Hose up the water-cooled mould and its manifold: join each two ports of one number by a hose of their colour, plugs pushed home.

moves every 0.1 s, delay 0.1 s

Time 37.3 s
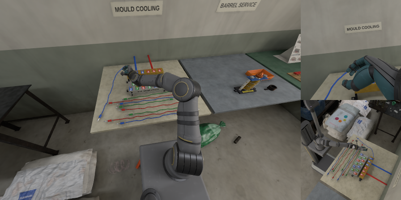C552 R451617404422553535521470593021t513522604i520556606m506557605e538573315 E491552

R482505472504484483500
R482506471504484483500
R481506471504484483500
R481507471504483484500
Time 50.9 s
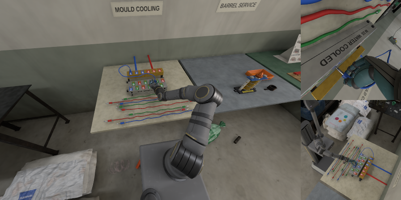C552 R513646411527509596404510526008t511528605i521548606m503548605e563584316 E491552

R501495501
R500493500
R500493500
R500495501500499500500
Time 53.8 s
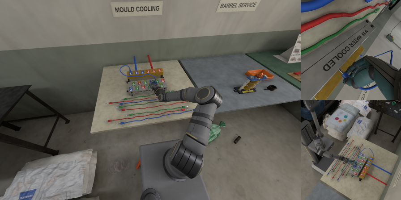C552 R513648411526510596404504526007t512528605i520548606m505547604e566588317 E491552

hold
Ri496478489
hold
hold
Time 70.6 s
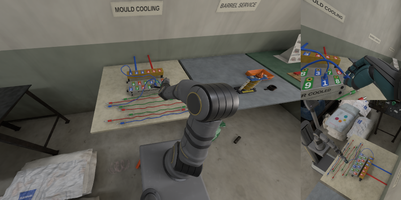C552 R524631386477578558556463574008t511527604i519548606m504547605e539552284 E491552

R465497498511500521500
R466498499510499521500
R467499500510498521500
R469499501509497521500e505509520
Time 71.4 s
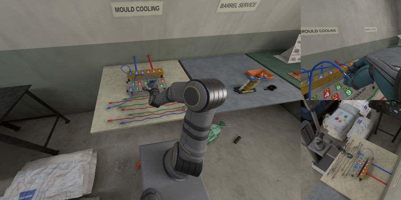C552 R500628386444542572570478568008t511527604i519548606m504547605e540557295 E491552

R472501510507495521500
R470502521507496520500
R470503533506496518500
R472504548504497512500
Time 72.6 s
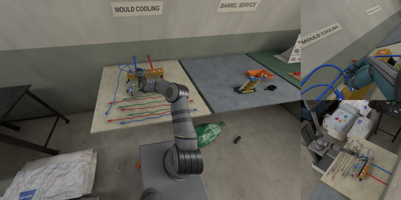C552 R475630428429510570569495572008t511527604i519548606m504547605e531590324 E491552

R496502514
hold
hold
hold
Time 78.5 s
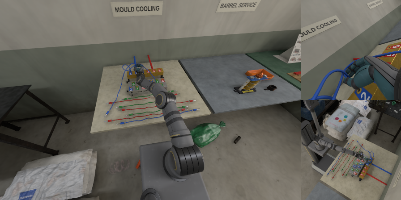C552 R471631443430510570571499571015t513526605i520553606m505554606e522605327 E491552

Rt500508500i500493500m500494500
Ri500492499m500493499
Rt500510499i500491499m500493499
Rt500508499i500493499m500494499
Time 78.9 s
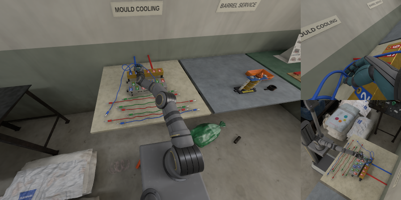C552 R471631443430510570571499571006t513530605i520548606m505549606e522605327 E491552

Ri500494500m500495500
Ri499493498m500500499
Rt500503499i499493498
Rt501519493i497492497m499491496
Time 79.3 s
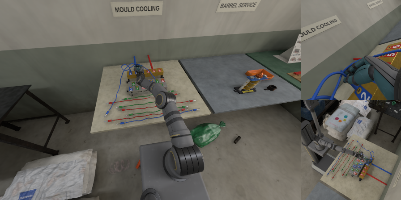C552 R471631443430510570571499571002t513531606i521544606m505548606e522605327 E491552

Rt503533484i495486493m499484492
Rt506543474i493481490m498480489
Rt506542474i494480489m499480488
hold
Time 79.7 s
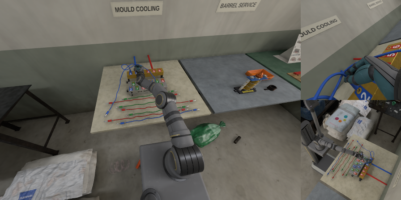C552 R471631443430510570571499571000t513533605i519543606m505547606e522605327 E491552

R499502502
R499505503
R499511503
R499517502
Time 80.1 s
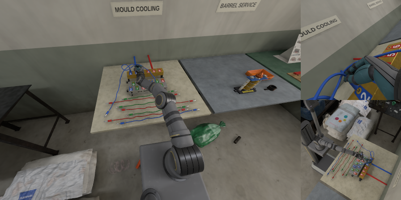C552 R471631443430510570571499571000t513533605i520543606m506547606e522606327 E491552

R499522501
R498526501
R498525501
R499519502
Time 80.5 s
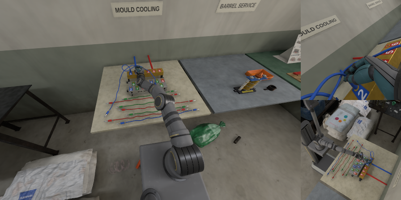C552 R472635444430509571571499571000t514533605i520543606m506547606e521609327 E491552

hold
hold
hold
R499510502
R499506502
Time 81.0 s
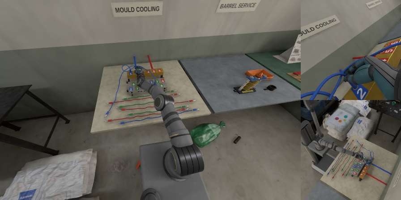C552 R472635444430509571571498571000t514533605i521543606m506547606e521610328 E491552

R499502502
R499498502
R499497502
hold
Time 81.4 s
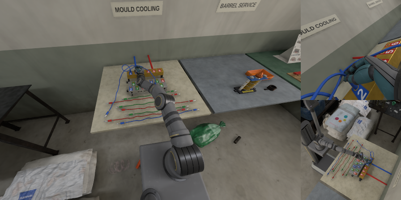C552 R472634444430510570571499571000t514533605i520543605m506547606e521609327 E491552

R499498501
Ri494481490
hold
hold
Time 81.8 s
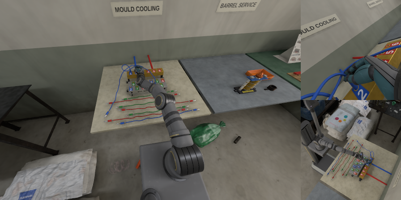C552 R471634443429511570570499571000t514533605i520542605m505547606e522608327 E491552

Rt504536478i495484491m498482489
R499500502t502520490i498496497m499493495
R499501502t500498498i500511501m500505499
R500501499t499489499i501514500m500509500
R507499488t499487500i500514500m501510501
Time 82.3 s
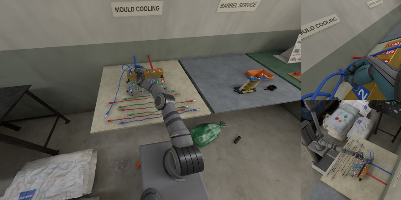C552 R471634443429510570570499571002t513532604i520546605m505549604e522608327 E491552

R514497472t500488500i500511499m500507501
R518495455t500495500i499508499
R518495442t501500500i500501500m499500500e536443486
R517495435i500498501m500499500
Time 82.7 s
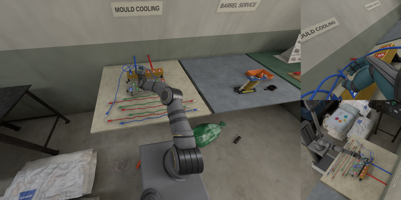C552 R476632433430510570571499571025t513520604i520560604m505557605e528597326 E491552

R517495432t500502500i500496501
R516496432
R516496433
R513496434499498498500
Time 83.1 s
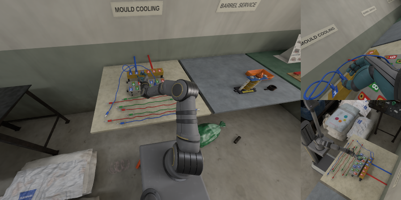C552 R482630410430510570571499571021t513522604i520556606m505556605e538579319 E491552

R509497437499496494500
R499499449499493489500
R489501462498490484500
R482502476498488481500
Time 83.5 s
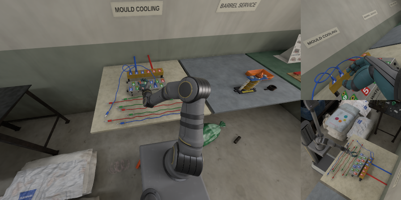C552 R484629390427516566567494574021t513523604i520556605m505556605e541567309 E491552

R479503483498487479500
R477503487499487479500
R476503488499487480500
R476503488499487480500
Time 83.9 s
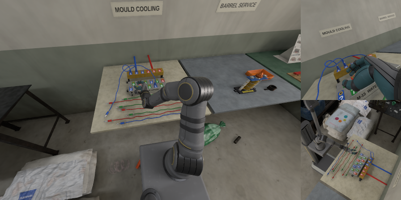C552 R477631383424536555552481584021t513523604i520556605m505556605e538562303 E491552

R476502488499486480500
R476503489499486481500
R476503489499485481500
R476504489500485481500
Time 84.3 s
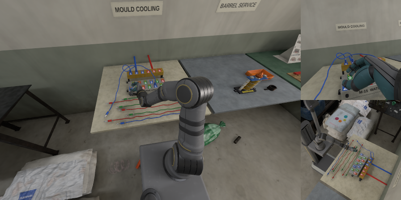C552 R469632378427554542532472591021t513523604i520556605m505556605e535559299 E491552

R475504488500484481500
R474505488501484482500
R474505488501484483500
R475506488501483483500
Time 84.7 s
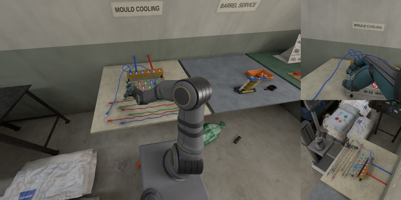C552 R460634373434569529508467594021t513523604i520556605m505556605e533558297 E491552

R475507488501483484500
R475507487501482484500
R475509487501482485500
R475509488501482485500
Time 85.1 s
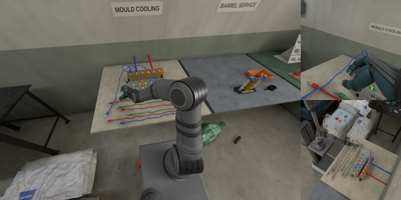C552 R452637368444581518482467593021t513523604i520556605m505556605e530558297 E491552

R475510488501481485500
R475511488501481486500
R476512487501480487500
R476514487501480487500
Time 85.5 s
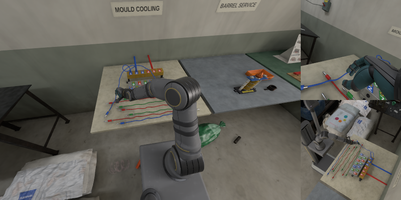C552 R444641363456589508456471585021t513523604i520556605m505556605e527560299 E491552

R476514488501480488500
R476515488501479488500
R477516488501479489500
R478517488501478490500
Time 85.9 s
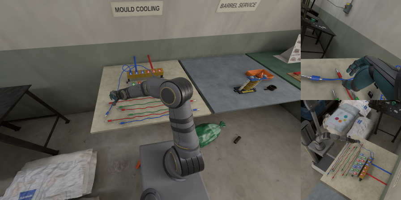C552 R436646358469595500433478571021t513523604i520556605m505556605e524564303 E491552

R478518488501478490500
R478518488501478491500
R478518488501478492500
R479519487501478492500
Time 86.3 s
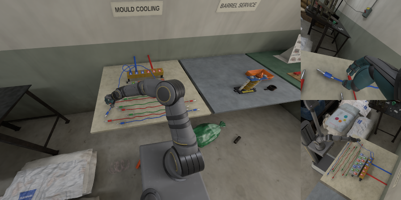C552 R429652354481598495415486551021t513523604i520556605m505556605e521571310 E491552

R480519488501478492500
R482517489501481493500
R486514492501484495500
R491509495501490497500
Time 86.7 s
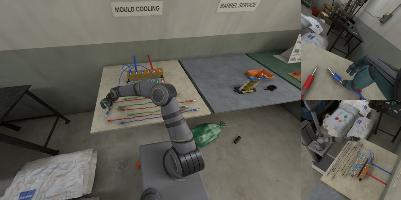C552 R423658349492599492404494528021t513523604i520556605m505556605e516580315 E491552

hold
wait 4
R499501501
hold
hold
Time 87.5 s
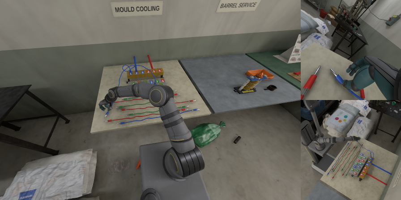C552 R421660348494600493402496522021t513523604i520556605m505556605e514584317 E491552

hold
R499512499499497500500
R499524498499495500500
R499530498499495500500
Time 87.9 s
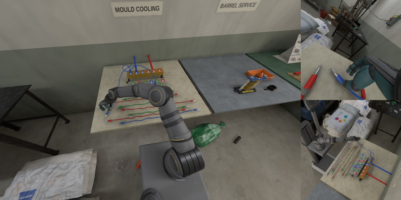C552 R421662348494600492402496520021t513523604i520556605m505556605e514584317 E491552

R500527499500497500500
R500518500
R500510501
R500507501
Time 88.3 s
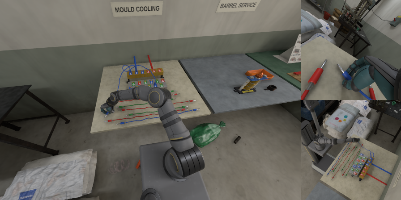C552 R420669348494600492401496517021t513522604i520556605m505556605e513590320 E491552

hold
Rt500500501m500501500
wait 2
R500504501t499504500i500494500m500495500
R500501500m500495500
R500500500t499505500i500494500m500495500
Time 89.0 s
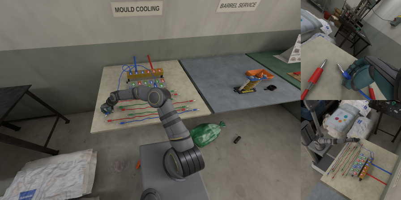C552 R420669348495600492401496516018t513523605i520554606m505554605e513590319 E491552

Ri500494500m500495500
R499501501t500505500i500494500m500495500
R500502501t500500499i500499499m500495500
R500504501
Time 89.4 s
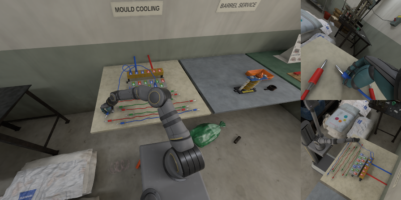C552 R421668347495600492401496517011t512525605i520549606m505549606e513590319 E491552

R500507501t501507498i499495498m500499499
R501508501t501512497i499493498m500498498
R501509501t501515497i499492498m500497498
R500509501t501514497m499496498
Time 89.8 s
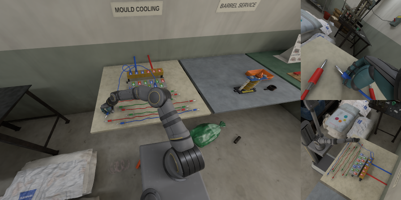C552 R420669348494600492401496517010t513525604i520548605m506548605e513590320 E491552

Ri499492498
hold
hold
hold
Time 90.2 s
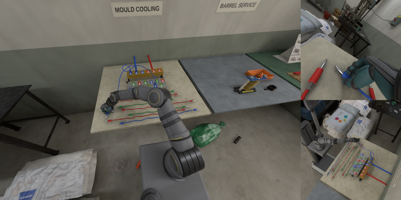C552 R420669348495600492401496517009t513526605i521548606m505548605e513590320 E491552

R500511501t500511497i498494498
R500512501t500510498m500497499
Rt500509498i498495498m500498499
Rt500508498i499495498
hold
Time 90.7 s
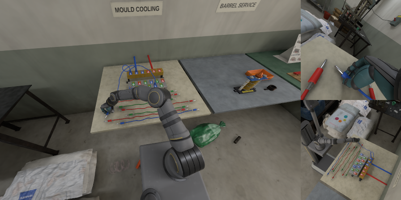C552 R420669348495600492401496517010t513526605i520548606m505548605e512590320 E491552

Rt500507498
Rt500507499i499495499
R500512500m500499500
hold
Rt500509498i499495498m500498499
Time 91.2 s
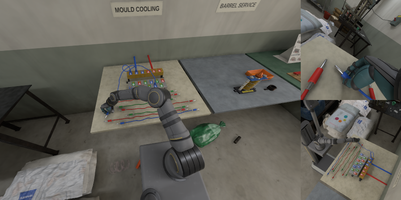C552 R420669348495600492401496517010t513525604i521548606m505548605e512590320 E491552

R500510500t501516495i498491496m500494497
R500508500t502524491i497487494m500490495
R499507500t502526490i497486494m499489495
R499506501m499490495
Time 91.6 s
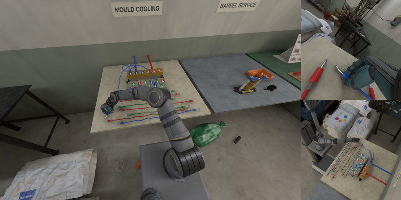C552 R420669348495600492401496517009t513526604i521547606m505547605e513590319 E491552

R500499503
R501490505
R502475508
R502463509
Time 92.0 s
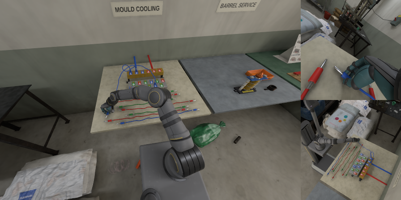C552 R421668348495600492401497517008t512526605i522546605m505547605e513590319 E491552

R501470508
R500483505
hold
Rt505526490
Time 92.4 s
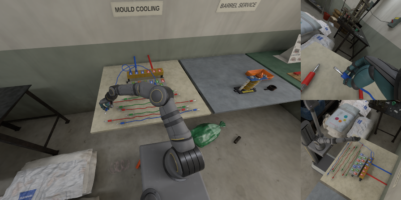C552 R421658350494600492401496516008t512526605i522546605m505548605e515586318 E491552

hold
hold
R505496501506497500500
R509490501512495501500
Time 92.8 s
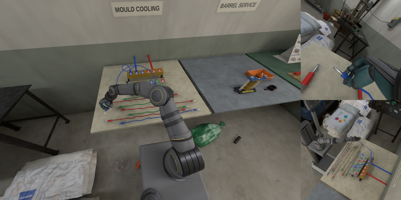C552 R421658350494600492401496516008t512526605i522546605m505548605e515586318 E491552

R514485501518492501500
R515484500520492501500
R516483501521492501500
R516483501521492501500
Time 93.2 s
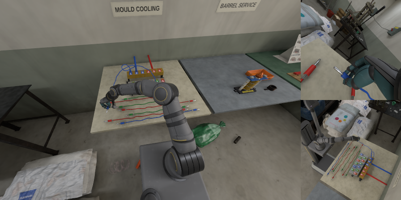C552 R425654351493599509401493508008t512526605i522546605m505548605e519579315 E491552

R517482502522493501500
R517482502522494501500t506526489i495487494m499489494
R518482502522496502500
R518483503522497502500
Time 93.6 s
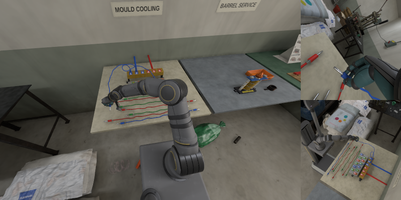C552 R431647352490594534400490497008t512526605i522546605m505548605e524569309 E491552

R519483504522499502500
R519483505522501502500
R519483506522503502500
R519483507522505501500
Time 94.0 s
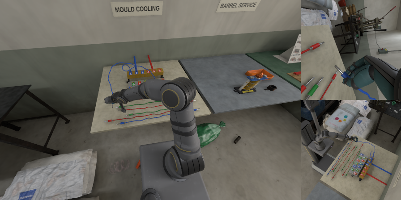C552 R437641354487581557401489492008t514527605i520547606m504547604e523559296 E491552

R519483509522507501500
R519484511522510500500
R519486512521511499500
R518488512521512497500t503525489
